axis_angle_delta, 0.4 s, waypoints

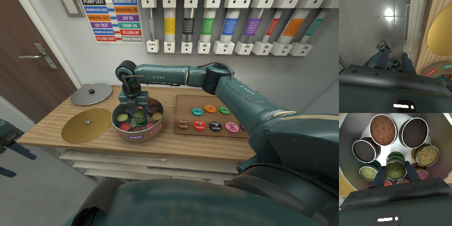R 501 -73 875, 0 -1 -100, -47 -88 1, 51. L 383 265 949, -1 0 -100, 71 -70 0, 36. Base. Head -26 44. Camera 103 -36 1252, 64 -31 -70, -44 -90 0

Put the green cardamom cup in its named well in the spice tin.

right position: 0.0 0.0 -2.4; rotation: 0.60 -0.80 0.03 0.2; gripper: 4.1
left position: 0.0 0.0 0.0
base: 0.0 0.0 0.0
